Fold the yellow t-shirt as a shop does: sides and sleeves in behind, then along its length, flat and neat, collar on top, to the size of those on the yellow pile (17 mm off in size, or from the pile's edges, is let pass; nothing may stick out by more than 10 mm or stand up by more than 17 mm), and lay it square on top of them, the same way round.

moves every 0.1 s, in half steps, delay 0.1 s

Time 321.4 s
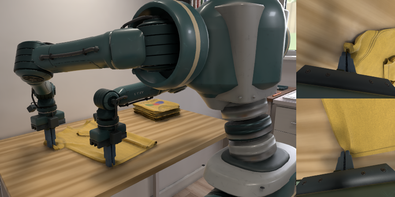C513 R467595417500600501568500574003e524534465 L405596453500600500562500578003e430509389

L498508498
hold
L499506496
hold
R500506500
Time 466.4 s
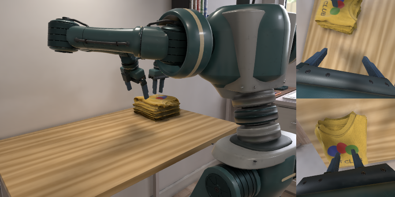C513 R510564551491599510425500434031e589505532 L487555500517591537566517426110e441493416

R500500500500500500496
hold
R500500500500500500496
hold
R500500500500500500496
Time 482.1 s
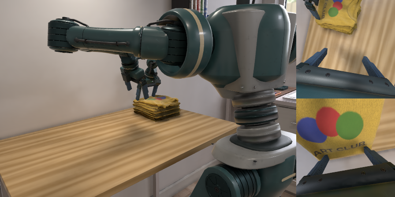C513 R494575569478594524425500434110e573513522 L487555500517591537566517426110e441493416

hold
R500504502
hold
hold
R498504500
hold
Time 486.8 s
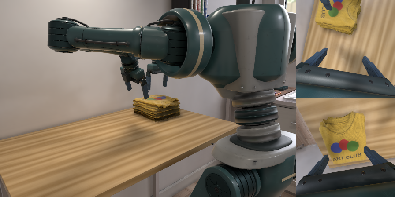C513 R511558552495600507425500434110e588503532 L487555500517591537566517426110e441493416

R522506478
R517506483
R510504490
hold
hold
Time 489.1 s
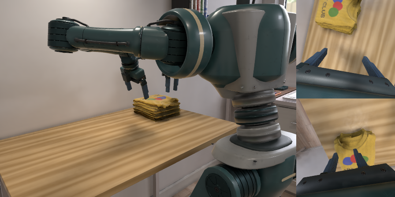C513 R530561545494600508425500434039e609505537 L487555500517591537566517426110e441493416

R529512495
R526514497
R524514498
R522514498
R518514501
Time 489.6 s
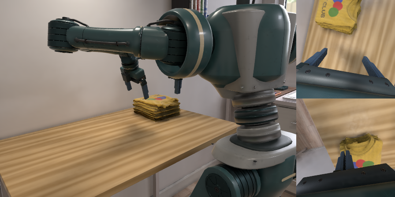C513 R537565544494600508425501434003e616506537 L487556500517591537566517426110e441493416

R512514500
R508512501
R506508501
hold
hold
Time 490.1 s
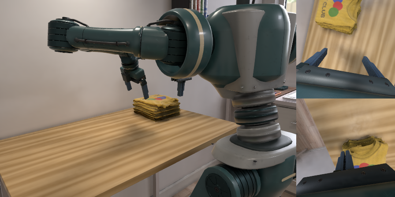C513 R540567544494600508425501434003e618507537 L487555500517591537566517426110e441493416

hold
R496500503
R493500507
R488502512500500502500
R486502515
R486502515
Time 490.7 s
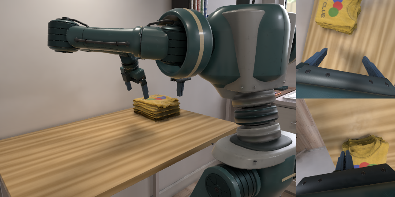C513 R538568546493599508425500434003e616507537 L487555500517591537566517426110e441493416

R484502515
R486504515
R488508512
R492514510
R493520507
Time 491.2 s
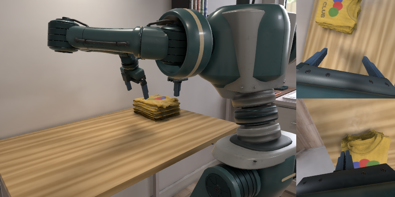C513 R535569550493599508425500434003e613508537 L487555500517591537566517426110e441493416

R497520505
R498518502
R502516500
R504514497
R505512495
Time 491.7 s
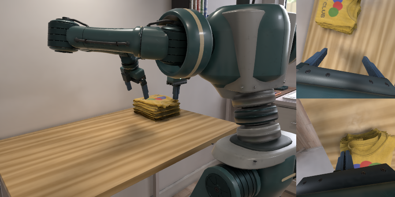C513 R534574550493599508425500434003e612511537 L487555500517591537566517426110e441493416

R505512495
R503510495
R503506495
hold
hold
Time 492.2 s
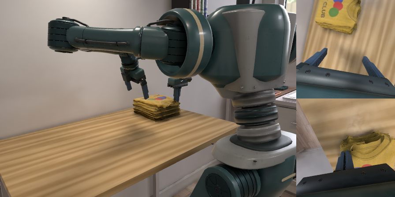C513 R535576549493599508425500434003e613511537 L487555500517591537566517426110e441493416

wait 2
R500502500
R500504500
R500506500
hold
R500504500
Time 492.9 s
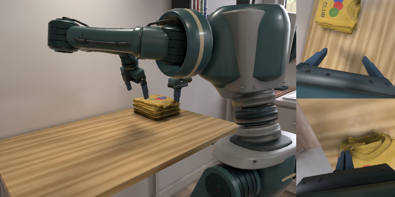C513 R535577549493599508425500434003e613512536 L487555500517591537566517426110e441493416

hold
R500504500
hold
R500504500
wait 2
R500500500
R500496500
R500490500
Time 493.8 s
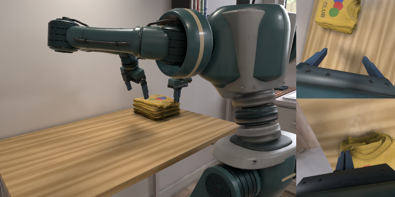C513 R535577549493599508425500434003e613512536 L487556500517591537566517426110e441493416

R500484500
R500478500
R500476500
R500474500498500500500
R498474500
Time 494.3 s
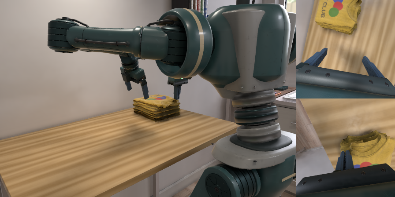C513 R535571549493599508425500434003e614509537 L487555500517591537566517426110e441493416

R492474501
R486474503500500498500
R480474504497498496500
R476472504
R474474505498500498500
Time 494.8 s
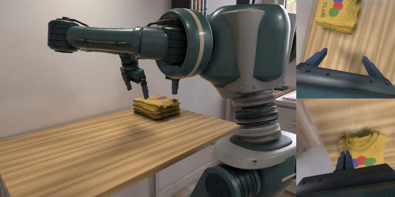C513 R532564550494600506426500433003e609506537 L487555500517591537566517426110e441493416

R474474503
R478480502
R484486503
R492492501
R498496500500500498500
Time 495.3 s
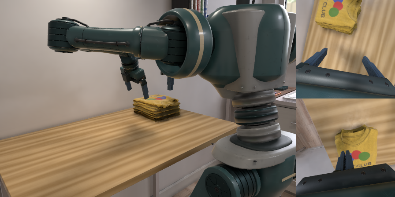C513 R527560550495600505425499433003e604504536 L487555500517591537566517426110e441493416

R500500500
R500502500500500500500
hold
hold
R506500497
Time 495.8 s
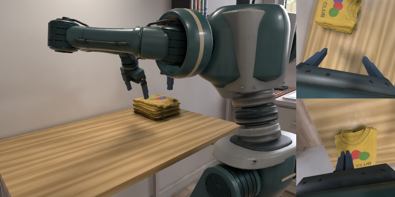C513 R527560550495600505425500433003e604504536 L487555500517591537566517426110e441493416

R511502494502500502500
R519506490
R524508487503500504500
R528510485505500505500
R532514484505500505500
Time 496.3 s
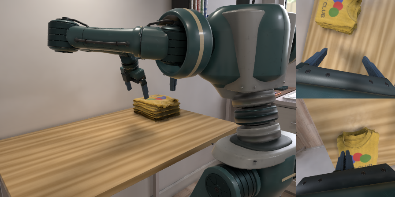C513 R532561548492599508425500433003e611505537 L487556500517591537566517426110e441493416

R532516484505500505500
R528518485505500505500
R524518485505500505500
R522522488505500505500
R520524488505500505500
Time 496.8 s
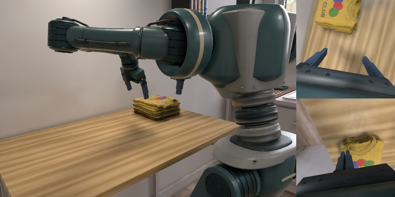C513 R539566544488598513425500433003e621507537 L487555500517591537566517426110e441493416

R518528488505500505500
R515528491507500505500
R511528494505500505500
R506526497503500504500
R502524498
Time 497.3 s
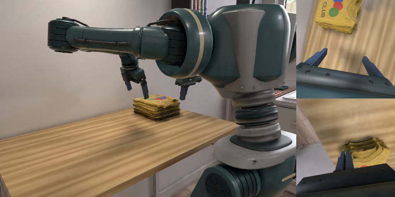C513 R542573542483597518425499433003e626511536 L487555500517591537566517426110e441493416

R500524498
R500522500
R500518500
R500516500
R500512500
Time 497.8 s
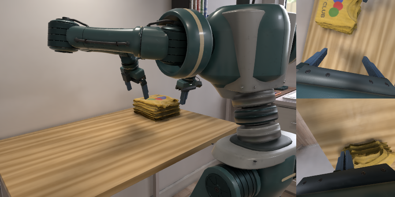C513 R542578542484597518425499433003e625513536 L487555500517591537566517426110e441493416

R500508500
hold
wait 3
R498500502
R495500505
R493500507
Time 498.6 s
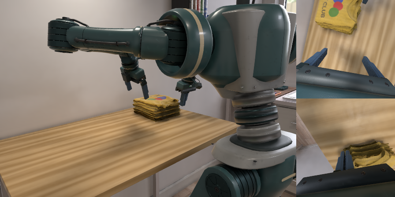C513 R542579542484597518425499433003e625514536 L487555500517591537566517426110e441493416

R493500507502502500500
R493500507
R493500507
R493498507
R493498507
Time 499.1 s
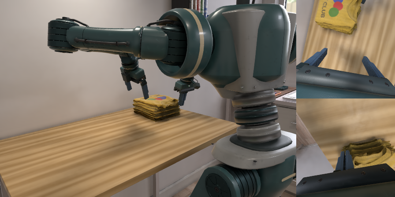C513 R540579544484597519425500434003e623514536 L487555500517591537566517426110e441493416

R493500507
R495500507
R495502507
hold
R500500500
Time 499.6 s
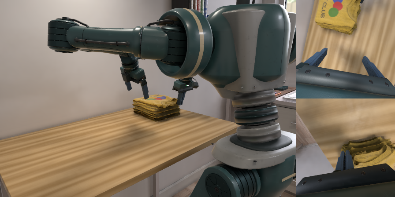C513 R539579546484597518425500434003e622514536 L487555500517591537566517426110e441493416

R502502498
hold
hold
hold
hold
R505498493
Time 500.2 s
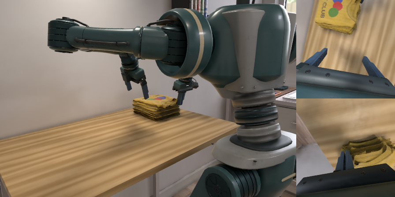C513 R539579545484597519425500434003e622514536 L487555500517591537566517426110e441493416

R508496488
R510494488
R510496490
R507498493
hold
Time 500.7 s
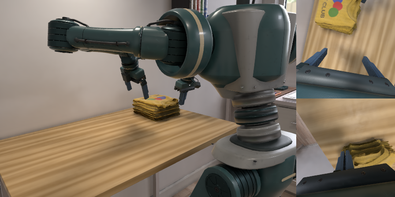C513 R541578543484597519425500434003e624513536 L487555500517591537566517426110e441493416

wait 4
R502500500
hold
hold
hold
R500494500500500500540
R500488500498500498540
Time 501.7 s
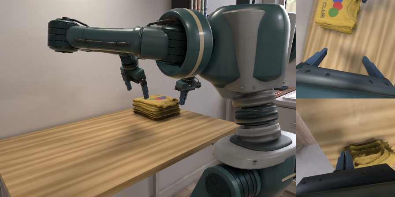C513 R541578543484597519425500434004e625513536 L487556500517591537566517426110e441493416

R498480498497500496540
R496476499497500496540
R493472497495500497540
R491468498495500495540
R487468496495498495540
